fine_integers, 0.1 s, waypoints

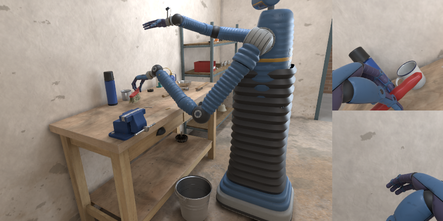R 844 164 1454, 54 80 -26, 84 -53 11, 116, tips 15 -27 139, 23 111 142, 6 111 142, -11 111 137. L 859 332 986, 44 2 -90, -83 -38 -41, 20, tips 14 -21 145, 22 -58 141, 4 -55 143, -10 -56 138. Camera -221 1550 1340, 53 -78 -32, -84 -54 -6
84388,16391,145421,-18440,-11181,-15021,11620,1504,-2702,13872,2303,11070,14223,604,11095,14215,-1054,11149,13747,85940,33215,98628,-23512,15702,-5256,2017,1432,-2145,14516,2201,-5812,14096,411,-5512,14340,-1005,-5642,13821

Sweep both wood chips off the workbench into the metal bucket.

84406,16432,145392,-18468,-11152,-14958,11620,1502,-2701,13873,2305,11069,14224,607,11094,14215,-1056,11148,13747,85612,33599,96451,-23551,15612,-5165,566,1315,-6242,13942,2035,-4321,13484,524,-3700,13391,-974,-4800,13437
